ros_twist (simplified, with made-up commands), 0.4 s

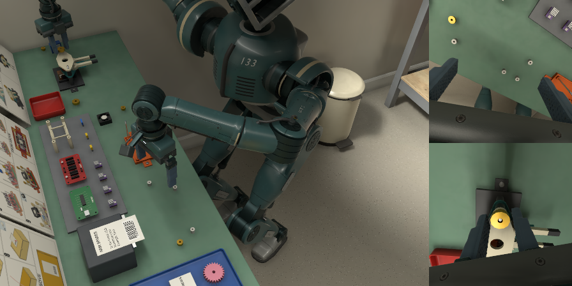R 383 -584 914, 0 0 -100, -100 -2 0, 31. L 508 134 992, 0 0 -100, 0 -100 0, 110. Base. Camera 907 759 1839, -48 -50 -72, -74 68 2

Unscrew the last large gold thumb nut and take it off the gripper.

right_twist: {linear: {x: 0.001, y: 0.000, z: 0.001}, angular: {x: -0.02, y: -0.01, z: -1.76}}
right_gripper: {position: 0.012}
left_twist: {linear: {x: 0.000, y: 0.000, z: 0.000}, angular: {x: 0.00, y: 0.00, z: 0.00}}
left_gripper: {position: 0.110}
cmd_vel: {linear: {x: 0.000, y: 0.000}, angular: {z: 0.000}}
